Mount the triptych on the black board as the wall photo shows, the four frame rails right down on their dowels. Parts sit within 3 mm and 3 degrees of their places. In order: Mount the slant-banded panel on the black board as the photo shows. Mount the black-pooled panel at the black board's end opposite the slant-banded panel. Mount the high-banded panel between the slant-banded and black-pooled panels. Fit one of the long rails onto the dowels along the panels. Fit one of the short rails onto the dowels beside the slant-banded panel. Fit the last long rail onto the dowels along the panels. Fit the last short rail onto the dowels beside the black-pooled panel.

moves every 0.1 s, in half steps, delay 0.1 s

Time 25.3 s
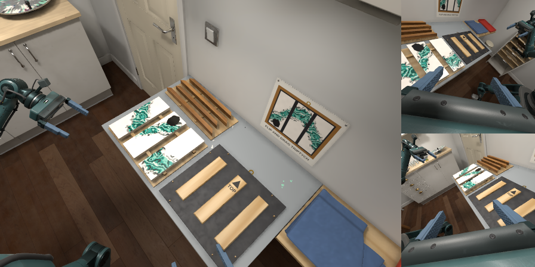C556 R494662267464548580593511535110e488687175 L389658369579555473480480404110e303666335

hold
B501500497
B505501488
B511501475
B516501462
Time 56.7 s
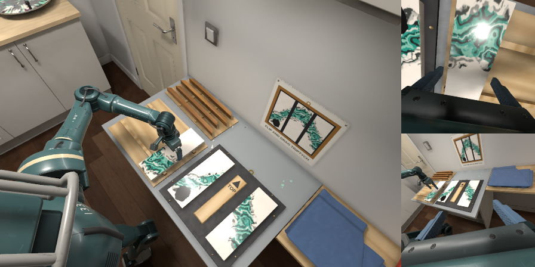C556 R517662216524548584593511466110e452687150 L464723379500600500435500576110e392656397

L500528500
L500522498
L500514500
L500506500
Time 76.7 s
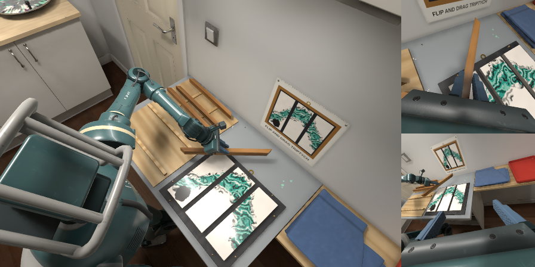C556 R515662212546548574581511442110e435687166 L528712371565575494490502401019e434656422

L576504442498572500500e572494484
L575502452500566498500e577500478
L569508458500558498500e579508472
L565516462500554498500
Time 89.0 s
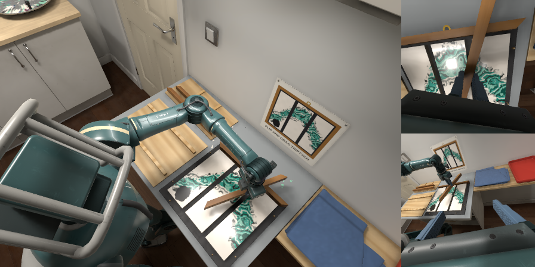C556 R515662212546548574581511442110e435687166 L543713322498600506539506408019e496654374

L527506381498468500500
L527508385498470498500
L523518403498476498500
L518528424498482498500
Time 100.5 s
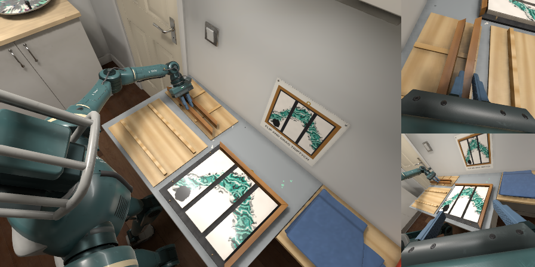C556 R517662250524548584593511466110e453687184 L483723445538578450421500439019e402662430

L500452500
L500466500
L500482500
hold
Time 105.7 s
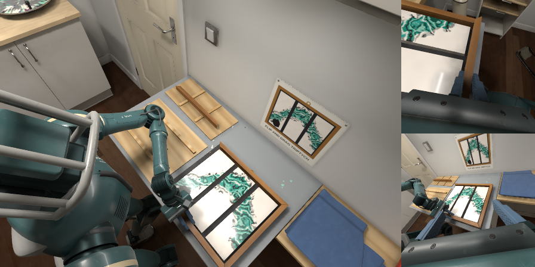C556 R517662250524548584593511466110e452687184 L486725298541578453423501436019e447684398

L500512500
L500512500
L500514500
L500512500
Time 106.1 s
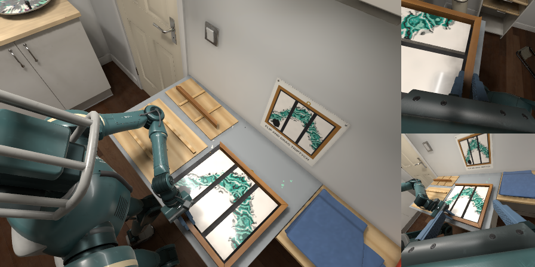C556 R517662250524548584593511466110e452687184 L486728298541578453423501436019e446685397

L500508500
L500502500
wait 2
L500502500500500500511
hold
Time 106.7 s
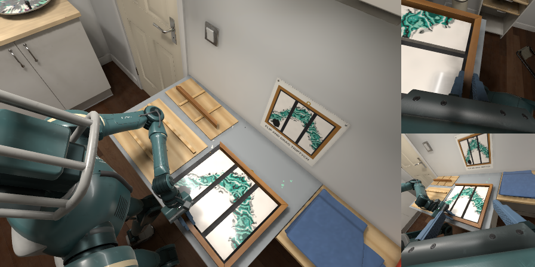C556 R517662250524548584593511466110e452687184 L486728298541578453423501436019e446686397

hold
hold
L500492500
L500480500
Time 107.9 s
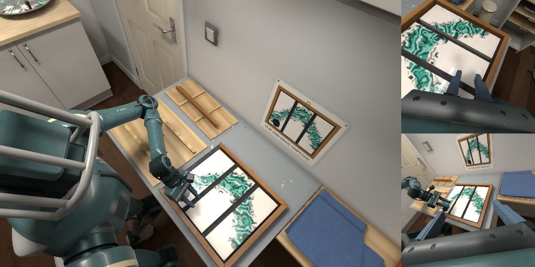C556 R517662250524548584593511466110e453687184 L493716324557577472456500410030e436680410

L527500629500438500500e451498533
L525500627500436500500e459498525
L523500627500434500500e465496521
L521502629502434500500
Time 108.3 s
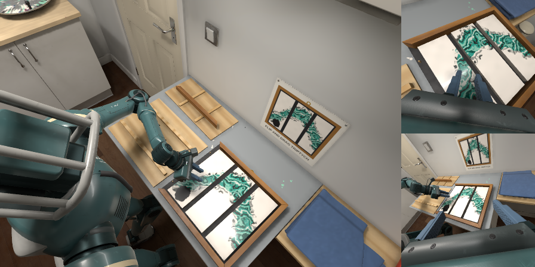C556 R517662250524548584593511466110e453687184 L499716351563577500501500400030e427680416

L517502628502432500500
L515502626500430500500
L513502628500428500500
L509502628500428500500
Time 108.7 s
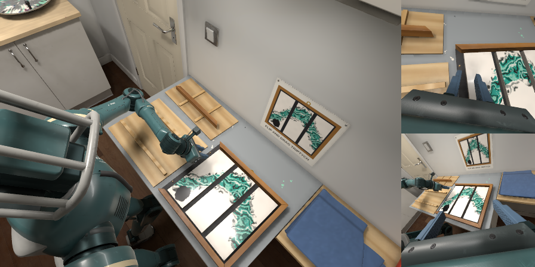C556 R517662250524548584593511466110e452687184 L502716379555577531550500413030e423680418

L503502628500426500500e504488504
L499502626500424502500e518460510
L497500624502424502500e526442513
L493498622502422500500e526444509
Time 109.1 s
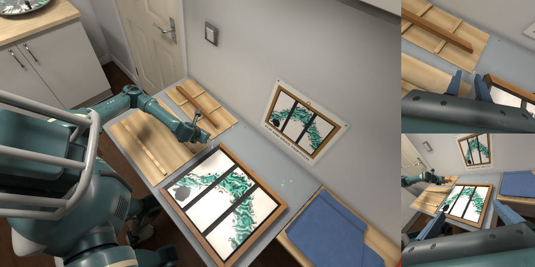C556 R517662250524548584593511466110e453687184 L502717402534578553585500447030e424676420

L487500620500422500500e522460503
L483502616500422500500e526466497
L481502612500424500500e526476493
L477500607500424500500e528488487
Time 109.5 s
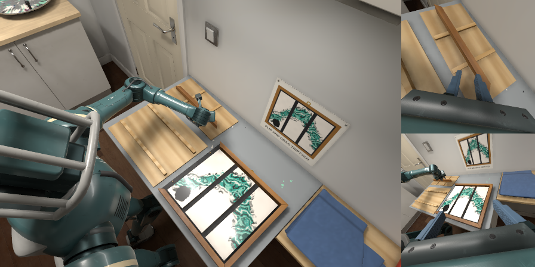C556 R517662250524548584593511466110e453687184 L500717428499578563600500501030e429667420

L471502601500426500500
L470504591502430500500
L474508571502444500500
L483510546500466500500
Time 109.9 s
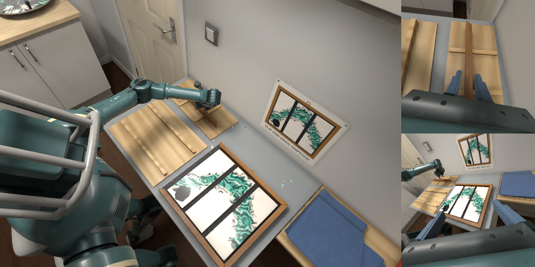C556 R517662250524548584593511466110e453687184 L493718450465578553584500555030e438665415

L491508524500484500500
hold
hold
hold
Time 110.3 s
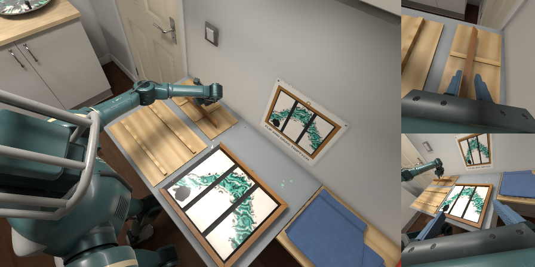C556 R517662250524548584593511466110e453687184 L492719452462578550579500561030e440665414

hold
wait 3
L498508502
L496516506
L494526508500498500500
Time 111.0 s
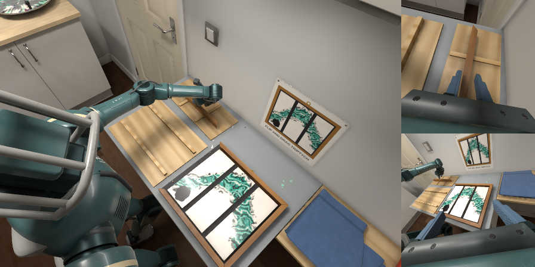C556 R517662250524548584593511466110e453687184 L492720453462578550579500561030e439666414

L492532510
L494528508
L496520506
hold
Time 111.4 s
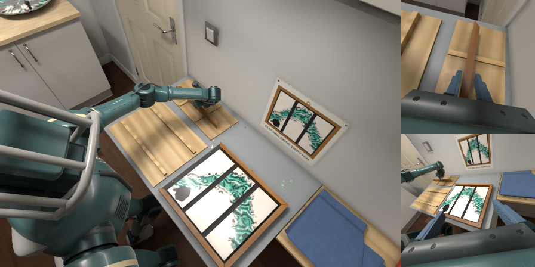C556 R517662250524548584593511466110e453687184 L491725455461578550579500561030e439668413

hold
hold
L500500500500500500470
hold
hold
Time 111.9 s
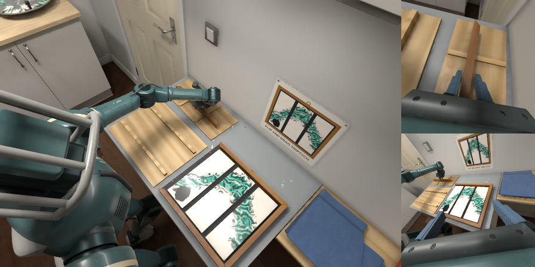C556 R517662250524548584593511466110e453687184 L491726455461578550579500561024e439669413

hold
hold
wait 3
L500492500
L500482500
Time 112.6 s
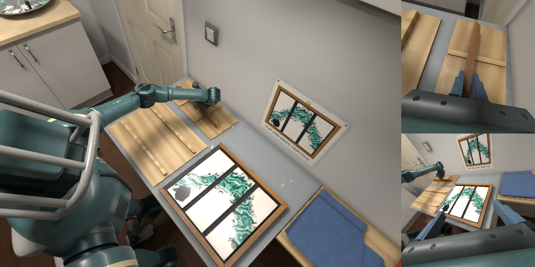C556 R517662250524548584593511466110e453687184 L490726455461578550579500561019e439668413

L500462500
L500450500
L500452500
L498466500
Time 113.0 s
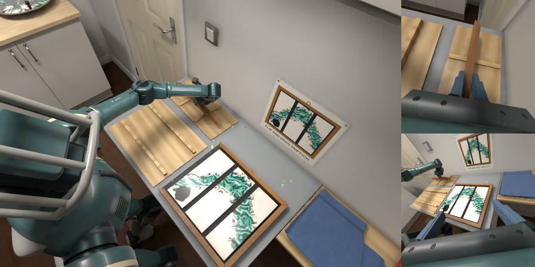C556 R517662250524548584593511466110e453687184 L491718455462578550579500561019e438666415

L500482500
hold
hold
hold
hold
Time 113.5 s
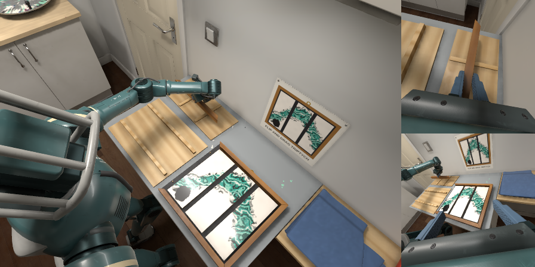C556 R517662250524548584593511466110e453687184 L490715455461578550579500561019e438664416

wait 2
L500496484500508500500
L499492464500518500500
L498488434500534500500e461494527
L496488408500546500500e459484529
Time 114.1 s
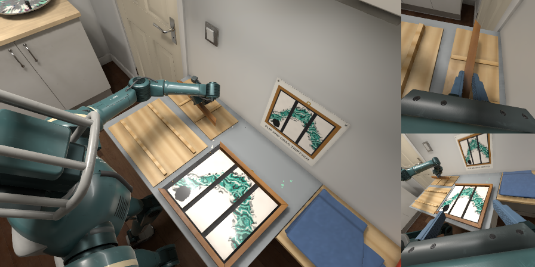C556 R517662250524548584593511466110e453687184 L490714450466578553584500554019e435664418

L497488388500554500500e465472525
L495492380498558502500e476476517
L495494378498560502500e486486510
L495496376500560502500e500488502
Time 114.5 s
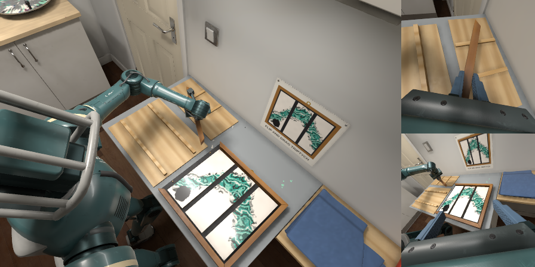C556 R517662250524548584593511466110e453687184 L489712423493578563599500511019e427659423

L497498376500560500500e512482496
L497500374498562500500e518486492
L497502374498562500500e526498485
L497502374500562502500e532502483
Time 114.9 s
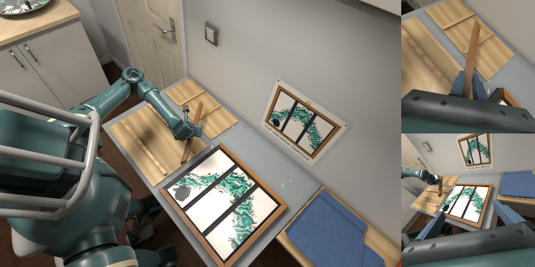C556 R517662250524548584593511466110e453687184 L488712400518578560596500472019e429657423

L497506374500562502500e539506477
L497510380500560500500e541506473
L499520400500550500500
L498530424500536500500
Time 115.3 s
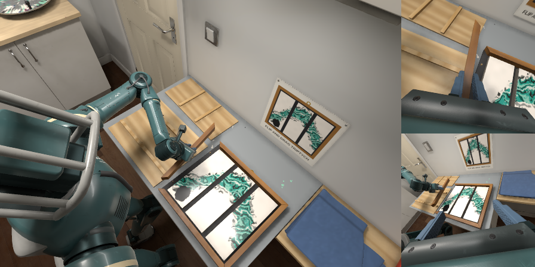C556 R517662250524548584593511466110e453687184 L487714374542577548574501433019e437658418

L497540456498522500500
L498544482
L500536496
L500524498500500500500
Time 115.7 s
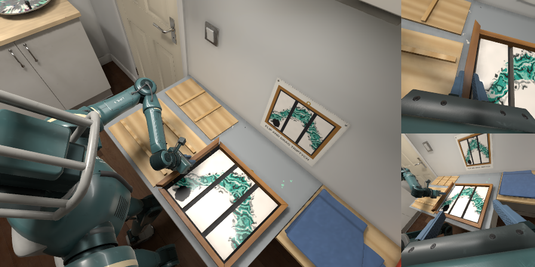C556 R517662250524548584593511466110e453687184 L487722366548578541565501424019e440663414

hold
L500502500
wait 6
L502500498
L504502496
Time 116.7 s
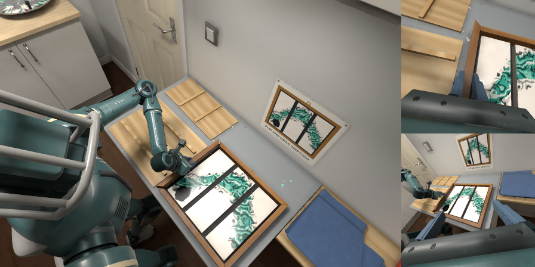C556 R517662250524548584593511466110e453687184 L487724366548578541565501424019e441664414

L504504496
L504504496
hold
L500502498
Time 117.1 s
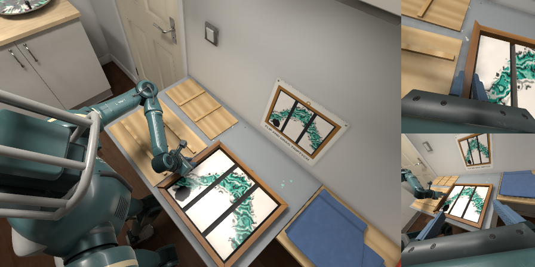C556 R517662250524548584593511466110e453687184 L488725365548578541565501424019e441665413

L500506500
L500512500
L500514500
L500514500
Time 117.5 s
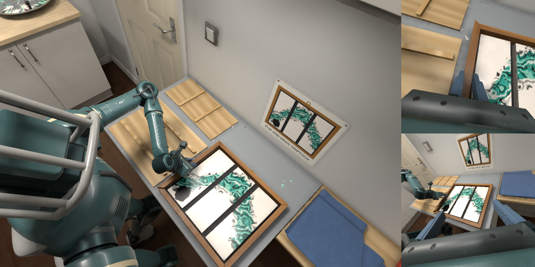C556 R517662250524548584593511466110e453687184 L488727365548578541565500424019e441666413

L500510500
L500506498
hold
hold
hold
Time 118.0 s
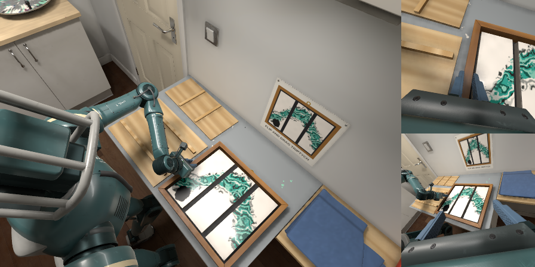C556 R517662250524548584593511466110e453687184 L488728365548578541565501424019e441667412

L500502500500500500511
hold
L500500500
hold
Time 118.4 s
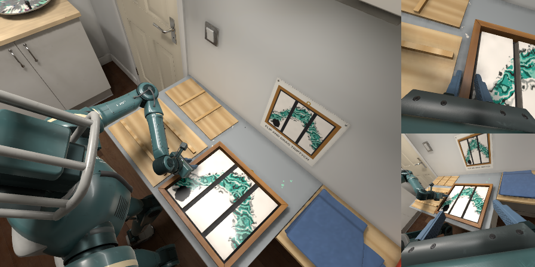C556 R517662250524548584593511466110e453687184 L488729365548578541565501424030e441667412

L500494500
L500484500
L498466500500500500505e502478506
L496446500e504466506
L492430500500500500533e506450506
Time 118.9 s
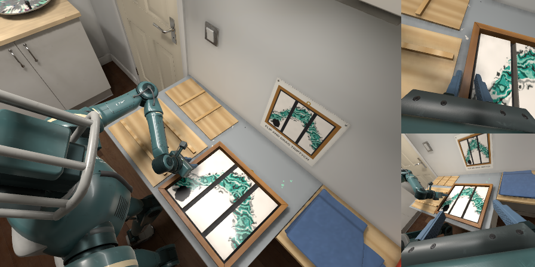C556 R517662250524548584593511466110e453687184 L488724365548578541565501424034e442663413

L484424498e506438508
L476424497500500500540e504432506
L472426497500500500540e504428504
L476438499500498500540e500436500
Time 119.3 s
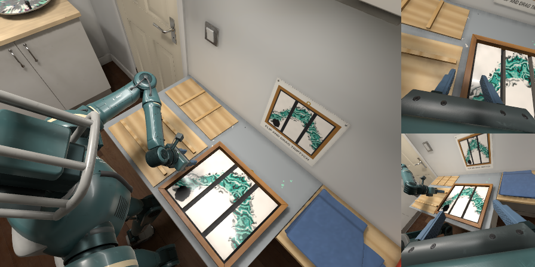C556 R517662250524548584593511466110e452687184 L484708365548578541564500423066e442649415

L482458498500498500539e500454500
L490476498e500474498
hold
hold
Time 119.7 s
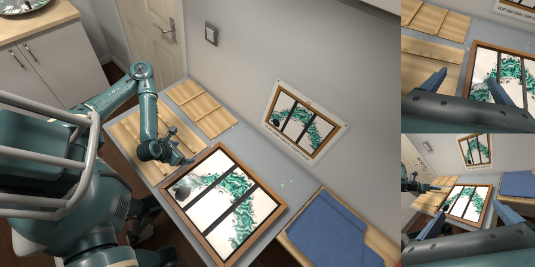C556 R517662250524548584593511466110e453688184 L481700364548577541565500424102e442642414

hold
hold
hold
hold
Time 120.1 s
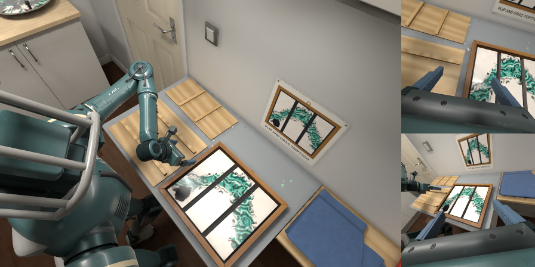C556 R517662250524548584593511466110e453688184 L481700364548578541565500424110e442642414

hold
hold
hold
hold
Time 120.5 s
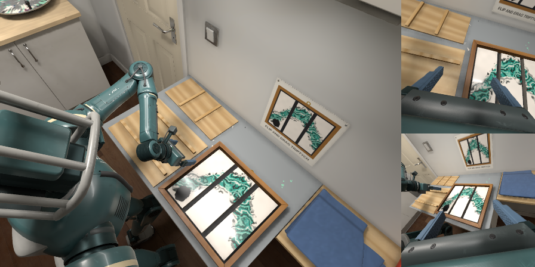C556 R517662250524548584593511466110e453688184 L481700364548578541565500424110e442642414

hold
hold
hold
hold
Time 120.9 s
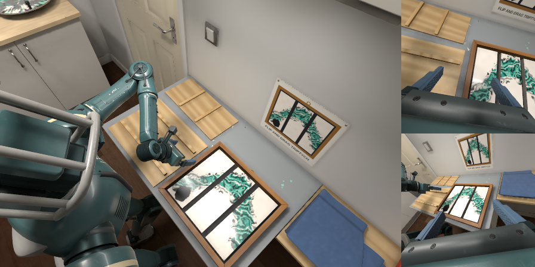C556 R517662250524548584593511466110e453688184 L481700364548578541565500424110e442642414

done
